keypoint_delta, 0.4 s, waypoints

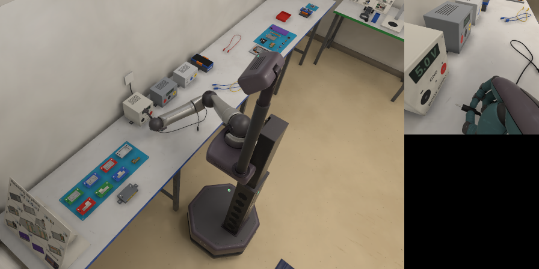R -180 1571 1241, -44 88 17, 63 17 76, 0, tips 19 35 106, 19 55 108, 6 45 62, -10 43 56, -22 42 51. Base. Camera 1612, 6 79 61, 100 -8 0

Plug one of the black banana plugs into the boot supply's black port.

R489500509505502500499500493t501505497i501495497m500499501r500499500l500500500 B500500500
